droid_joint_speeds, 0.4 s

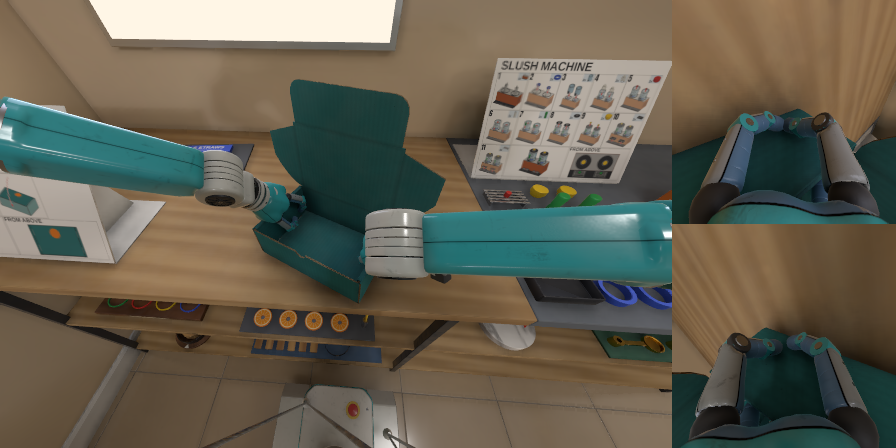R joints 42 16 -84 84 11 -77 -21, 413 -73 837, 52 -10 -85, -28 92 -28, 14, tips 0 -12 117, 14 0 124, 0 16 122, -15 0 122. L joints 50 31 -89 69 33 -25 -79, 522 135 826, 48 -32 -82, 86 37 35, 11, tips 0 7 118, 9 0 119, 0 -18 118, -20 0 120. Torso joints 630. Base. Head 4 49. Camera 153 5 1221, 65 4 -76, 7 -100 0

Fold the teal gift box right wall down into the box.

[-0.05, -0.08, -0.07, -0.18, -0.16, 0.06, 0.07, 1.00, 0.000, 0.000, 0.000, -0.003, 0.000, 0.001, 0.000, 0.000, 0.000, 0.000, 0.000, 0.000, 0.00, 0.00, -0.01, -0.01, 0.01, 0.01, 0.00, 1.00, 0.000, 0.000, 0.000, -0.002, 0.000, -0.003, 0.000, 0.000, 0.000, 0.000, 0.000, 0.000, 0.000, 0.000, 0.000, 0.000, 0.00, 0.00]
